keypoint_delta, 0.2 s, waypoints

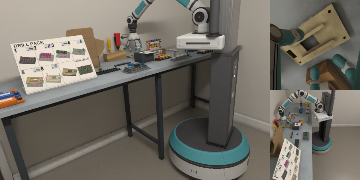R -28 294 1855, 0 100 0, 80 0 60, 66, tips 0 -41 147, 109 -35 132, 24 33 147, -24 33 147, -113 -37 129. Base. Camera 1183, -3 34 94, 100 8 0

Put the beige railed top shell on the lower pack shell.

R505525500504500502496500498t500500500i504499496m500500500r500500500l499500500
